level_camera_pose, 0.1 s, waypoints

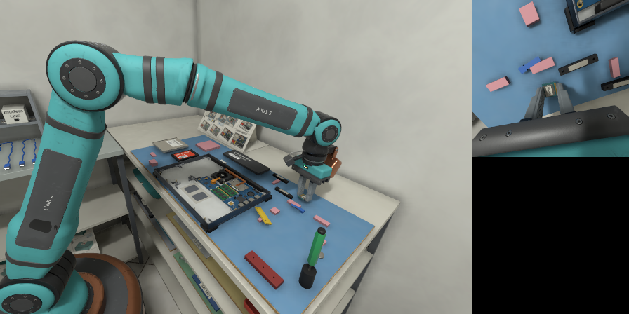R 245 397 571, 0 100 0, -51 0 86, 25. Camera 431, 2 43 90, 100 -5 0
R561599393500600500449500586025

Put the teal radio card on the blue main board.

R550592391499600500480500598022
